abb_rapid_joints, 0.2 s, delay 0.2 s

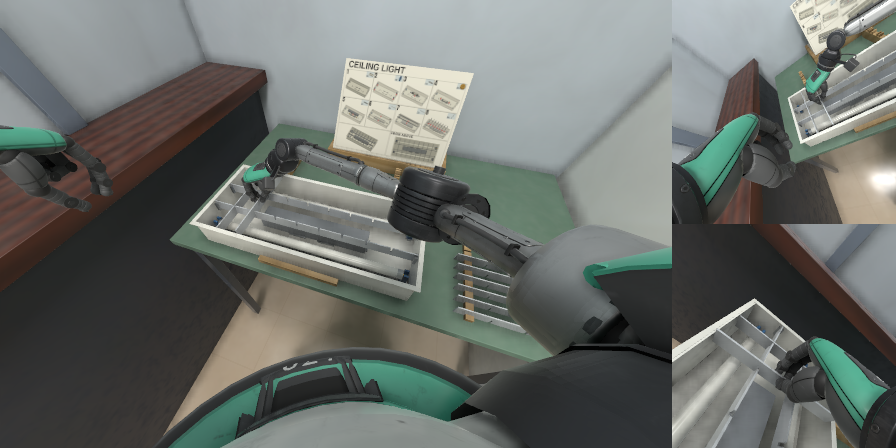R joints 65 1 -70 42 83 -44 -37, 592 107 104, 4 10 -99, 44 89 11, 0, tips 14 43 124, 25 55 126, 5 53 125, -10 43 56, -22 42 50. L joints 13 66 12 126 75 -87 11, 408 309 340, 0 0 -100, -94 35 0, 18, tips 15 -30 124, 24 -63 125, 6 -64 125, -10 -40 66, -21 -40 59. Torso joints 363. Base. Head -12 51. Camera 86 -15 593, 60 -13 -79, -20 -98 1
T_ROB_R: MoveAbsJ [65.0,0.6,-70.4,42.0,83.2,-44.4,-36.6], vmax, fine, tool0;
T_ROB_R: g_MoveTo 0.0;
T_ROB_R: Set_thumb [14.3,42.6,123.8];
T_ROB_R: Set_index [24.7,55.2,125.6];
T_ROB_R: Set_middle [5.3,53.3,124.5];
T_ROB_R: Set_ring [-9.8,43.0,55.7];
T_ROB_R: Set_little [-21.7,41.9,50.5];
T_ROB_L: MoveAbsJ [13.0,65.7,11.9,126.2,74.8,-86.8,11.4], vmax, fine, tool0;
T_ROB_L: g_MoveTo 18.2;
T_ROB_L: Set_thumb [15.2,-30.4,124.5];
T_ROB_L: Set_index [24.0,-63.3,125.3];
T_ROB_L: Set_middle [5.9,-63.8,125.3];
T_ROB_L: Set_ring [-10.1,-40.0,66.2];
T_ROB_L: Set_little [-21.2,-39.5,59.4];
Set_torso [363.1];
Set_base [0.0,0.0,0.0];
Set_head [-11.8,51.0];

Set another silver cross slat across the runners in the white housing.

T_ROB_R: MoveAbsJ [64.0,-0.6,-69.8,39.4,83.7,-43.6,-39.1], vmax, fine, tool0;
T_ROB_R: Set_thumb [19.0,81.6,99.8];
T_ROB_R: Set_index [19.4,35.9,115.4];
T_ROB_R: Set_middle [4.7,32.0,110.1];
T_ROB_R: Set_ring [-9.9,43.2,55.5];
T_ROB_R: Set_little [-21.4,42.0,50.5];
T_ROB_L: MoveAbsJ [13.0,65.7,11.9,126.3,74.8,-86.8,11.4], vmax, fine, tool0;
T_ROB_L: g_MoveTo 18.1;
T_ROB_L: Set_thumb [15.2,-29.7,124.7];
T_ROB_L: Set_index [24.0,-63.5,125.3];
T_ROB_L: Set_ring [-10.2,-40.2,65.6];
T_ROB_L: Set_little [-20.9,-39.6,59.5];
